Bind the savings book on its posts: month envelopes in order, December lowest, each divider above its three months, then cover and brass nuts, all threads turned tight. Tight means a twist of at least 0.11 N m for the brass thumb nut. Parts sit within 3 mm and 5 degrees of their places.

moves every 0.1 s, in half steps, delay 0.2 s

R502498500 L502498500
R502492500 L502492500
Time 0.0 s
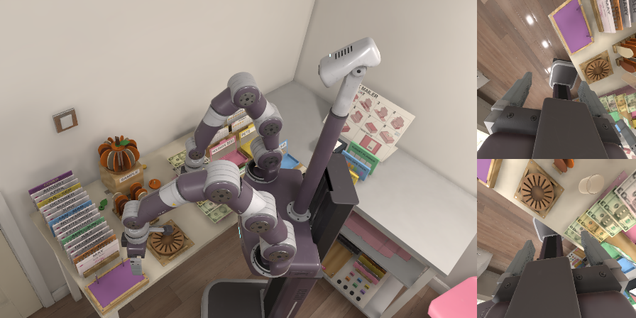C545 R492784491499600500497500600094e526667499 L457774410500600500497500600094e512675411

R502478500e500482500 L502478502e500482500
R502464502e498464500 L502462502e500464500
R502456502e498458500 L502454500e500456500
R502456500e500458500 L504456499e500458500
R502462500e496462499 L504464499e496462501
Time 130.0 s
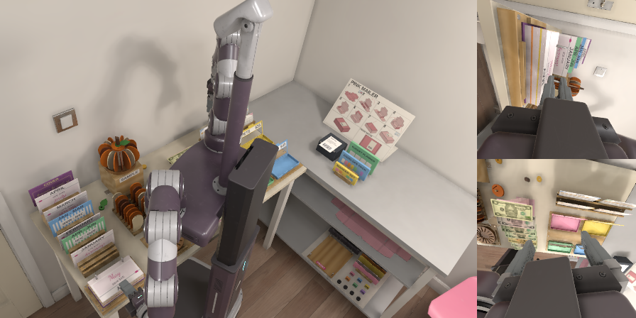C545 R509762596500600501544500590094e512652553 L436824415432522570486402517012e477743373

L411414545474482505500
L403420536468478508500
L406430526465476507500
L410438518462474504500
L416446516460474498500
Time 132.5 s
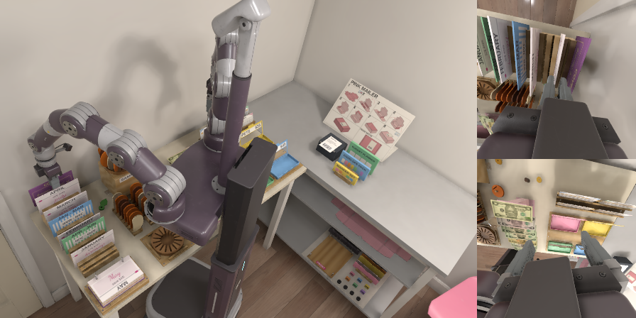C545 R508762597500600500544500590094e512652553 L361797494500600500431500573012e407692473

hold
L500500497
L502500496
hold
L502498496
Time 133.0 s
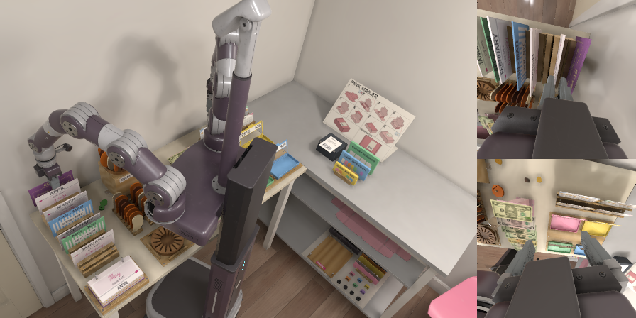C545 R508762597500600500544500590094e512652553 L361797494500600500431500573012e407692473

hold
hold
L502516499
L503532500
L503534500
L502528499
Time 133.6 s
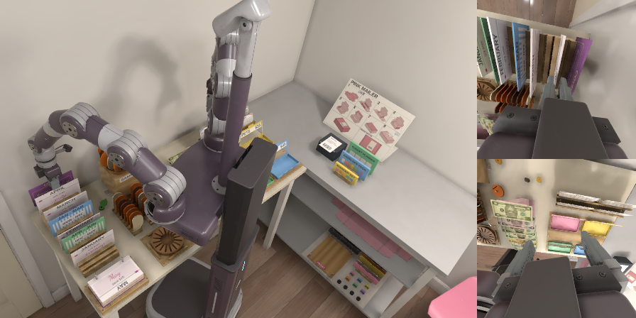C545 R508762597500600500544500590094e512652553 L361800494500600500431500573012e406694473

L503520498
L500510497500500500488
L500504497
L502502499
hold
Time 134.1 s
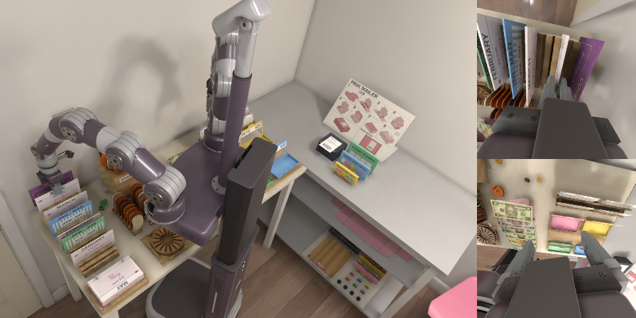C545 R508762597500600500544500590094e512652553 L361805494500600499431500573003e405698474

hold
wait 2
L502484499
L500464497
L502440496503500500500
L506424495505500503500
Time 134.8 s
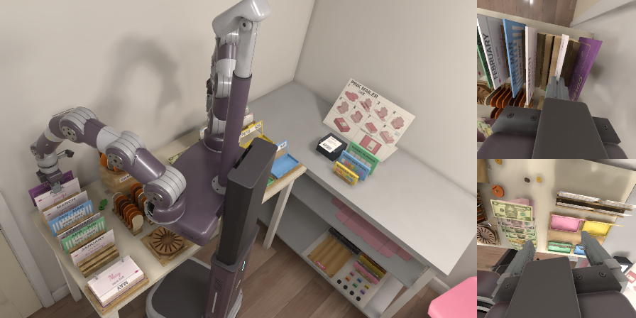C545 R508762597500600500544500590094e512652553 L361802494500600499431500573003e406695474

L508416494508500507500
L508416491509500508500
L506430488508500514500
L504446486511498520500
L511458479509498524500
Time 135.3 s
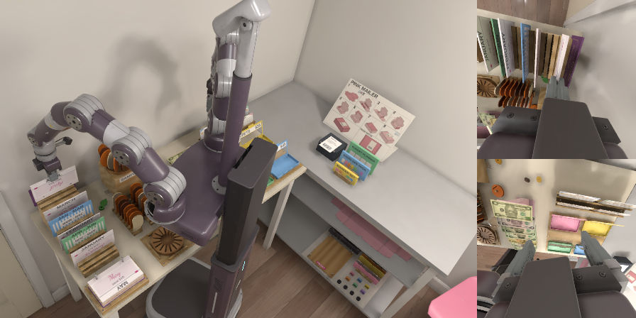C545 R508762597500600500544500590094e512652553 L362781492491599507432489572003e414678468

L520464467505500529500
L528468455506498533500
L533472448509498537500
L532480444509498537500
L530490441506500536500
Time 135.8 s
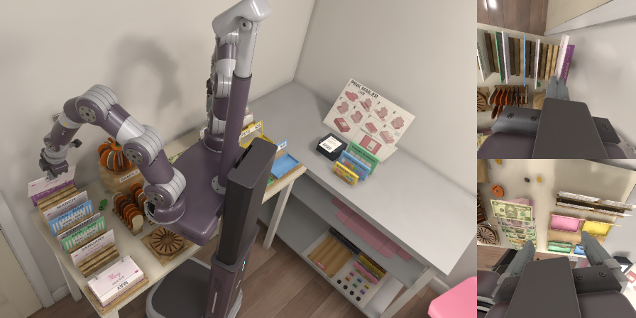C545 R508762597500600500544500590094e512652553 L368772483463592514438464570003e428664460

Re500498500 L529500436506500536500e527500466
L529506434507498538500
L533516428507498538500
L534526424509498537500
L539536421509498537500
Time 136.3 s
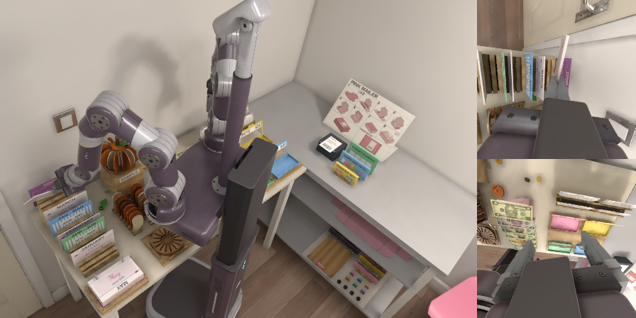C545 R508762597500600500544500590094e512652553 L377773466434572520454440566003e433665451

L544542420509500534500
L549550423512502528500
L553554428517504525500
L560556437523506520500
L567556449528510516500
